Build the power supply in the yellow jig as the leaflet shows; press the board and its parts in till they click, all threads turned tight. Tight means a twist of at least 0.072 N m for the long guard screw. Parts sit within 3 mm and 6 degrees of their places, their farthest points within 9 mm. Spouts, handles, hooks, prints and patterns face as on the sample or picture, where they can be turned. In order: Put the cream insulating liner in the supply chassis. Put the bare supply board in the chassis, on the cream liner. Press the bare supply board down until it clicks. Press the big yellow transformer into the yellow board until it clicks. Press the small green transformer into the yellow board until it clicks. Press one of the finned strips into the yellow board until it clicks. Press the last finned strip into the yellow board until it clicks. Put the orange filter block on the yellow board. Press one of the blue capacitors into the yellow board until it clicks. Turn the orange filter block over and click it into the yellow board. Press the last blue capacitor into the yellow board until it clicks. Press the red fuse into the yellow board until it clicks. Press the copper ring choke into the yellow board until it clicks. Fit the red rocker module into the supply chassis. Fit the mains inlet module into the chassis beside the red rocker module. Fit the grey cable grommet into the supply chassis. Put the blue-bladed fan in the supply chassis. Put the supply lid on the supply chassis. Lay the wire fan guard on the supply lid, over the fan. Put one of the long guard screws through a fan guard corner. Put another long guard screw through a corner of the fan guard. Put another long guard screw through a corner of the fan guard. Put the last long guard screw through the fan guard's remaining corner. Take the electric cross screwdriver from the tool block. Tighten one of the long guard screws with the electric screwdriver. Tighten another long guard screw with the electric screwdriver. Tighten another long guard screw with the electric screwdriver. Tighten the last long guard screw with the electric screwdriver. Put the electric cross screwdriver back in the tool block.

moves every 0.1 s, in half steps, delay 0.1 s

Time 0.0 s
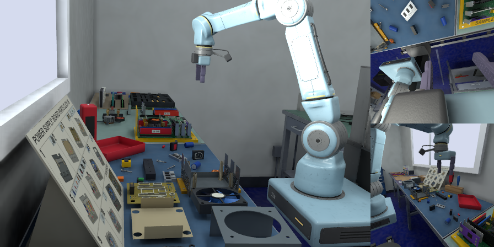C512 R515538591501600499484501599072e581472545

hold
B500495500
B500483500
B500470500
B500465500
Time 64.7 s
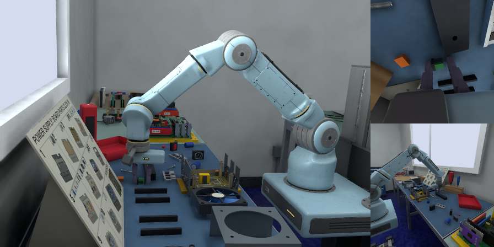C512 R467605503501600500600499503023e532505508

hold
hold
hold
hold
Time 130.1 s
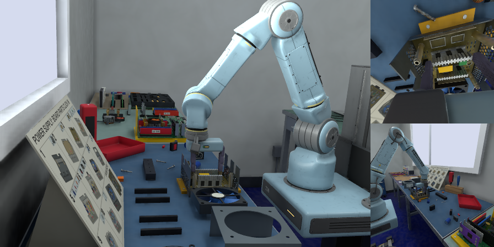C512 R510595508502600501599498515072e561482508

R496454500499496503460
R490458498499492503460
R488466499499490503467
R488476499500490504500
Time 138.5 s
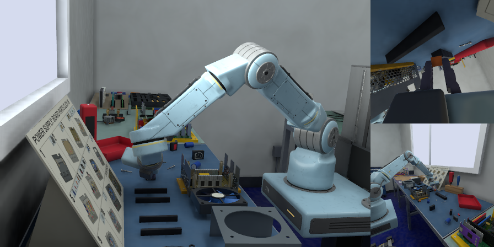C512 R478598499502568573403484518018e540514481

R512510497514492478500
R510512497512494483500
hold
R502502499501500497500
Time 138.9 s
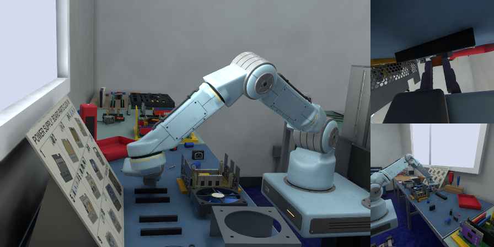C512 R481600499509559580401500511018e539520477

hold
hold
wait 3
R500506500
R500512500
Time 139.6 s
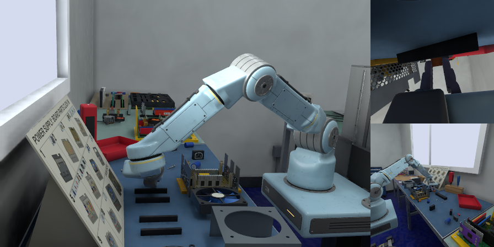C512 R481600499509559580401501511018e539521477

R500516500
R500516500500500500510
hold
hold
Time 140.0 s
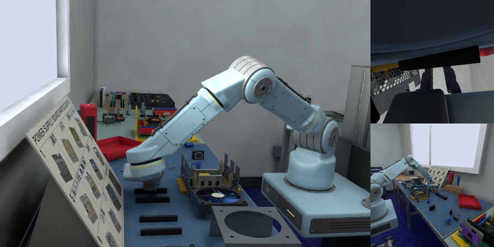C512 R481603499509559580401501511021e538523476

hold
hold
R503500501
R506498499
R504500498492500502500
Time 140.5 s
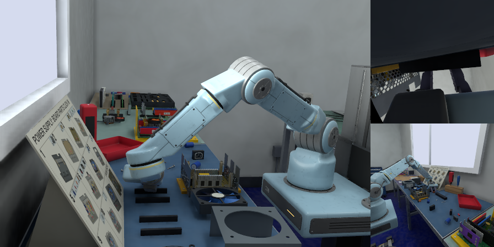C512 R481603499509559580401501511028e538523476

R502502499483500502500
R499500503474500501500
R501500502468500502500
R501500502464500504500
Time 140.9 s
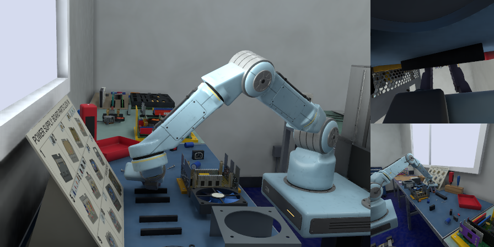C512 R482604499509567573401501510028e538518480

R500502500463500502500
R500502500461500503500
R500502500461500503500
R500500500464502504500
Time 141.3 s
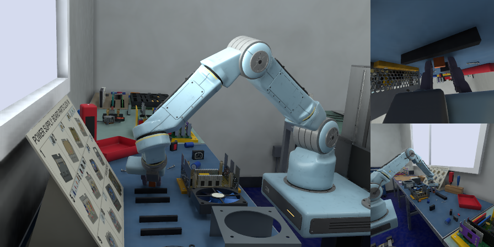C512 R482604499507583556401502510028e538508491

R500500500466502503500
R500500500463500502500
R499500503463500502500
R498502501464500504500
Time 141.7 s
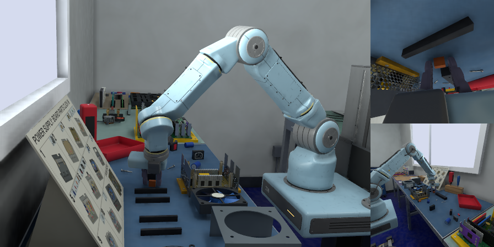C512 R482604498504596528401501510028e538501504

R500500500466500503500
R502500499472500502500
R500500500481500502500
R497500499491500500500
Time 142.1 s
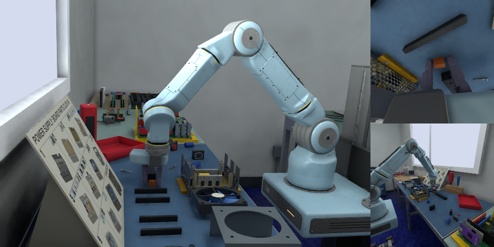C512 R482604499501600504401501510028e537497517

R494500501
hold
hold
R500500500500500500471
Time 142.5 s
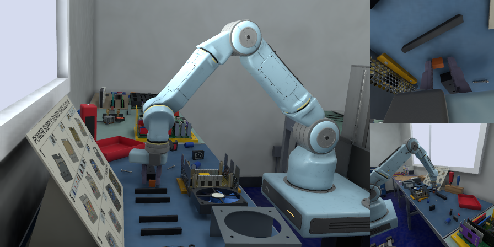C512 R481604499501600500401501510028e536497519

hold
hold
hold
hold
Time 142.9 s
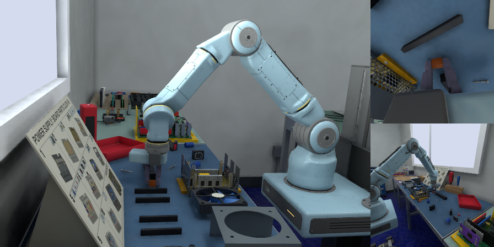C512 R481604499501600500401501510019e536497519

hold
hold
hold
R509476505
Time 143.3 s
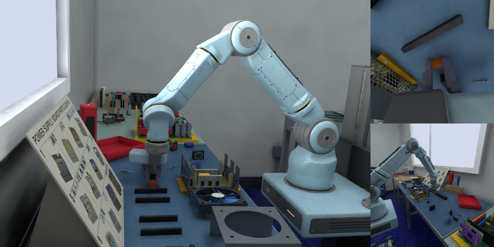C512 R481604499501600500401501510018e536497519

R520454508500496500500
R531442514498494501500
R536446516500494500500
R532458516500496500500
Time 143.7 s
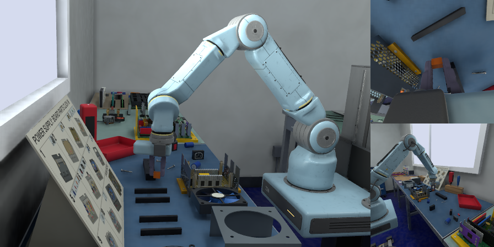C512 R485597500501600500400501508018e542491521

R522472509500496500500
R520476510500496500500
R528470511502494499500
R540460518502492499500
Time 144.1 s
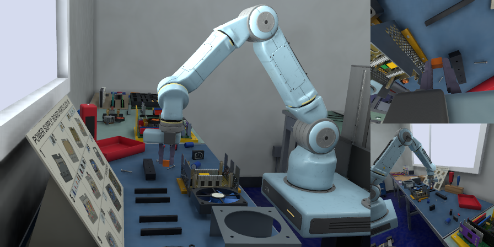C512 R491589503500600500400500505018e549485524

R549456523500492500500
R546464522499494498500
R536478516499494498500
R528492511500494500500
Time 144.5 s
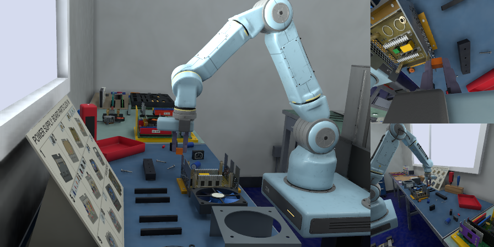C512 R501580507501600500400501499018e560478528

R531498514500494500500
R545506518500492500500
R554514525500490500500
R549514523500492500500
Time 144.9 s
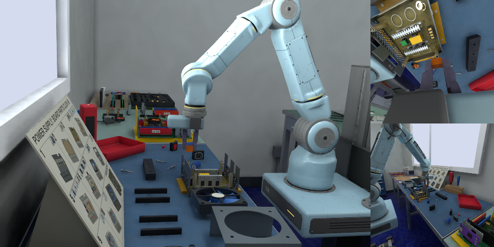C512 R508580510501600500400501494018e566475530

R535514517500494500500
R528514511
R528516511500496500500
R531530514500494500500
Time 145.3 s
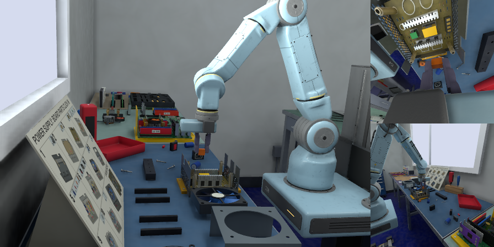C512 R517583513501600500401501489018e571473531

R532544516500494500500
R526550512500496500500
R517550507
R508550503500498500500
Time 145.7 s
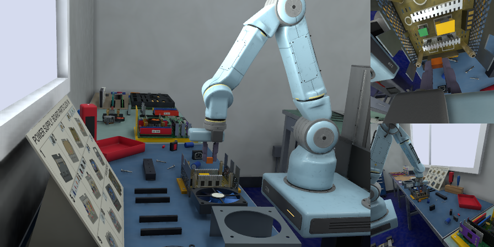C512 R524591516500600500401500486018e569474531

R503542501
R503524501
hold
hold
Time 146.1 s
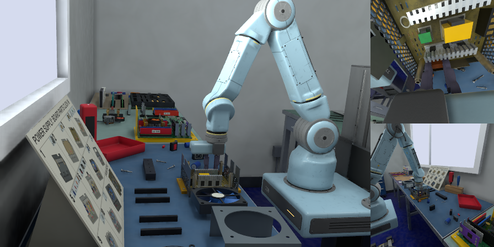C512 R525600517501600500401501485018e562477530

hold
hold
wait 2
R500506500
R500512500
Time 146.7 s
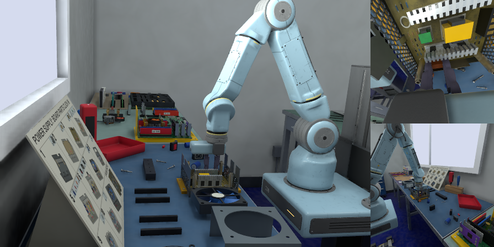C512 R525600517500600500401500485018e562477530

R498512501
R500508500
R500504500
hold
